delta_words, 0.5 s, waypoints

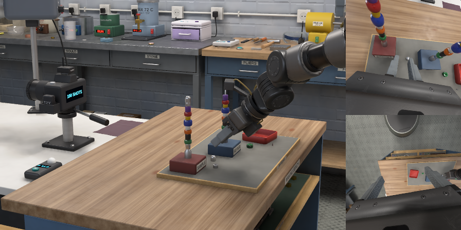R 463 130 1626, 0 100 0, -25 0 -97, 110. L 116 435 1402, -58 71 39, 56 0 83, 25. Camera 517, 0 25 97, 100 1 0

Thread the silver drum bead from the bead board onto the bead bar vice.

R right 0 L left 11 down 37 near 17 tipaway 0
